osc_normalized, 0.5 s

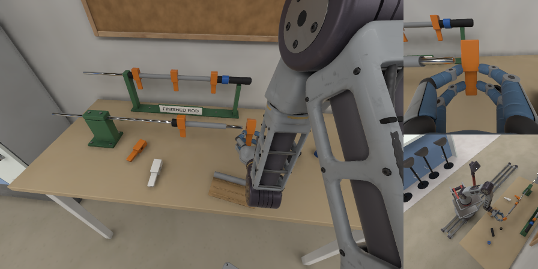R 779 295 107, 90 39 -17, 40 -92 0, 24, tips 18 -20 145, 18 20 146, -18 17 144, -18 -16 144. Base. Head 30 44. Camera 292 230 561, 63 35 -69, 49 -87 0

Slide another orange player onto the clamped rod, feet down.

[-0.028, 0.067, -0.001, -0.012, -0.007, -0.014, 0.85, 0.000, 0.000, 0.000, -0.006, -0.003, -0.011, 0.000, 0.000, 0.000, 0.000, 0.000, 0.006, 0.000, 0.000, 0.000, 0.000, 0.000]
